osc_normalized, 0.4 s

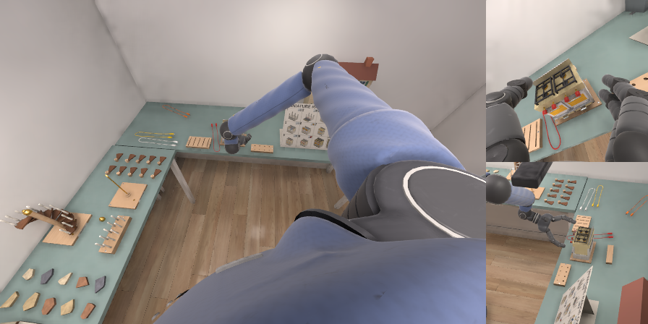R 865 -424 177, 75 -53 -40, -66 -52 -54, 127, tips 0 -75 177, 15 74 178, -15 73 178. Base. Camera 124 -43 934, 53 -29 -80, -49 -87 0

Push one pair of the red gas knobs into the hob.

[0.069, -0.034, 0.041, 0.386, 0.140, -0.142, -0.66, 0.000, 0.000, 0.000, 0.000, 0.000, 0.000, 0.000, 0.000, 0.000, 0.000, 0.000, 0.000]
